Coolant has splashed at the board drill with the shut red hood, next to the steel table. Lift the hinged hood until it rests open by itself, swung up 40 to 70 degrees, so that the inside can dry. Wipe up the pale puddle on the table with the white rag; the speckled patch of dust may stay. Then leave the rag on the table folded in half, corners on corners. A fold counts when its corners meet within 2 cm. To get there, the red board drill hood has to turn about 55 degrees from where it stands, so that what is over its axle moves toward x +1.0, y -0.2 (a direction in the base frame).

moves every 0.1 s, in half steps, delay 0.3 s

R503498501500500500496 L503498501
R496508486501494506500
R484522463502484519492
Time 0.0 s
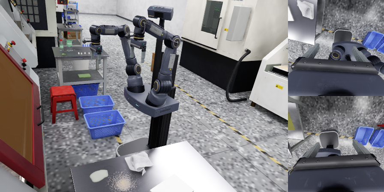C525 R419626653500600500442500581110e465574716 L499597586500600500442500581110e557569627

R475530448503476527500 L503500501
R473530444504474529491
R476530445503476527500
R476528445501476528496
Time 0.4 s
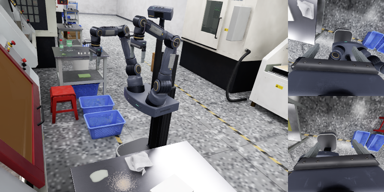C525 R416630646489599501434492575102e464574712 L499597586500600500442500581110e557569627

R476530445501474528500
R476528445501476528497
R476528445503476527500
R476526445503476527496
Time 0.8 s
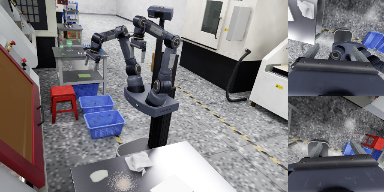C525 R410637634468595499425475561094e461575705 L499597586500600500442500581110e557569627

R473528444501476528500
R476528445501476528496
R476528445503476527500
R476526445503476527496
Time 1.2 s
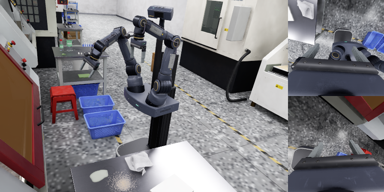C525 R404643621450587494422458546087e459576697 L499597586500600500442500581110e557569627

R477526443501474528500
R477526444501476528496
R477528444501476528500
R478526442503476527496
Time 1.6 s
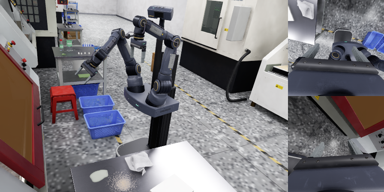C525 R398650608435575485425441530079e457579687 L499597586500600500442500581110e557569627

R477524444503476527500
R477524444501476528496
R477526444501476528500
R478526442503474527496
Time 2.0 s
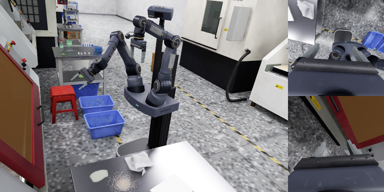C525 R393656595425561474435426515071e456583676 L499597586500600500442500581110e557569627

R481526443503476527500
R479524444501476528497
R480524441501474528500
R480526441501474528496
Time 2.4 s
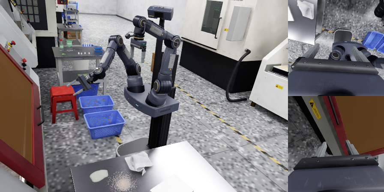C525 R388662582420546461449414502063e455589665 L499597586500600500442500581110e558569627

R482526445503476527500
R480524445503476527500
R487516460500482520500
R495506483500492509500
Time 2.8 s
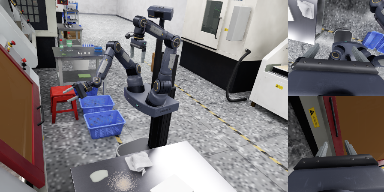C525 R383669569421531446469405492056e451599655 L499597586500600500442500581110e558569627

R502496499499498503500
hold
R499498503500500500492
R476504486
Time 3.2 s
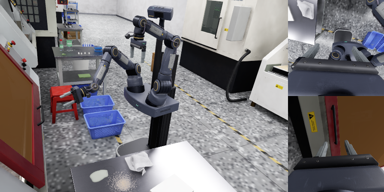C525 R382671563424524440478403489056e448604652 L499597586500600500442500581110e558569627

R446516463500500500485
R429524448
R428524447498500501482
R432520451
